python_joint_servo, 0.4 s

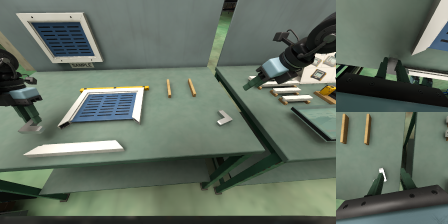R joints 126 61 -78 102 -93 83 20, 579 -325 164, 40 14 -91, 36 -93 1, 46. L joints 127 64 -95 71 -84 111 9, 483 524 71, -34 -1 -94, 0 -100 1, 23. Torso joints 357. Base. Head 0 47. Camera 210 2 408, 68 0 -73, 0 -100 0
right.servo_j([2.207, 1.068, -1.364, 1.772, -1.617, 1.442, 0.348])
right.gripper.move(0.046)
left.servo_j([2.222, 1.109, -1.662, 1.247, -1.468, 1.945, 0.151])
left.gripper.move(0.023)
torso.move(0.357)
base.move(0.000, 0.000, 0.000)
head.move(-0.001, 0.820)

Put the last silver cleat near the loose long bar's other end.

right.servo_j([2.202, 1.068, -1.365, 1.762, -1.616, 1.437, 0.339])
left.servo_j([2.221, 1.097, -1.664, 1.237, -1.469, 1.948, 0.152])
left.gripper.move(0.013)
base.move(-0.036, 0.021, 0.075)
head.move(-0.002, 0.819)
